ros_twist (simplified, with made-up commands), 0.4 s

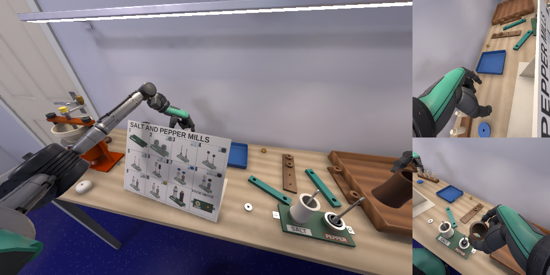R 392 -365 254, -8 41 -91, 99 17 -1, 28, tips 15 17 124, 16 74 125, 7 45 63, -10 43 55, -22 42 51. L 581 231 152, -15 -10 -98, -59 81 0, 41, tips 15 -8 124, 15 -85 126, 6 -43 74, -10 -40 66, -22 -39 59. Base. Camera 123 20 507, 77 19 -61, 22 -98 -2

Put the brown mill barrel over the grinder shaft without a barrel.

right_twist: {linear: {x: -0.008, y: 0.078, z: -0.012}, angular: {x: 0.00, y: 0.00, z: 0.00}}
right_gripper: {position: 0.013}
right_thumb: {thumb_x: 0.000, thumb_y: 0.000, thumb_z: 0.000}
right_index: {index_x: 0.000, index_y: 0.000, index_z: 0.000}
right_middle: {middle_x: 0.000, middle_y: 0.000, middle_z: 0.000}
right_ring: {ring_x: 0.000, ring_y: 0.000, ring_z: 0.000}
right_little: {little_x: 0.000, little_y: 0.000, little_z: 0.000}
left_twist: {linear: {x: 0.000, y: 0.000, z: 0.000}, angular: {x: 0.00, y: 0.00, z: 0.00}}
left_gripper: {position: 0.041}
left_thumb: {thumb_x: 0.000, thumb_y: 0.000, thumb_z: 0.000}
left_index: {index_x: 0.000, index_y: 0.000, index_z: 0.000}
left_middle: {middle_x: 0.000, middle_y: 0.000, middle_z: 0.000}
left_ring: {ring_x: 0.000, ring_y: 0.000, ring_z: 0.000}
left_little: {little_x: 0.000, little_y: 0.000, little_z: 0.000}
cmd_vel: {linear: {x: 0.000, y: 0.000}, angular: {z: 0.000}}
